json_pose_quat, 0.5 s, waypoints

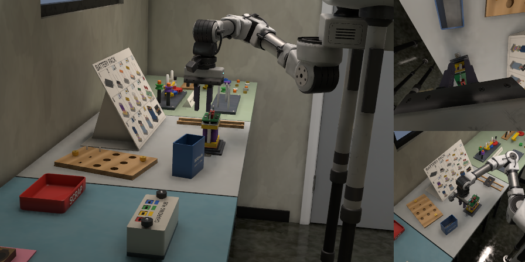R 569 70 162, 0 0 -100, 100 -10 0, 24. Base. Camera 381 1662 548, 12 -95 -28, -99 -14 4
{"arm": {"position": [0.569, 0.070, 0.162], "rotation": [0.000, -0.741, -0.672, 0.000], "gripper": 0.024}, "base": [0.000, 0.000, 0.000]}

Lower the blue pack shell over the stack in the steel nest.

{"arm": {"position": [0.586, 0.187, 0.141], "rotation": [0.003, -0.773, -0.635, -0.002], "gripper": 0.080}}
